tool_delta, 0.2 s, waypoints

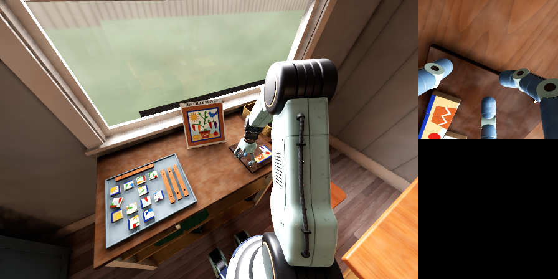R 202 655 489, 0 100 1, -44 -1 90, 49, tips 0 -52 146, 20 11 146, -20 12 146. Base. Camera 717, 0 72 69, 100 0 0

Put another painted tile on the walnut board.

R565509499501500505501t500500500i500500500m500500500 B500500500
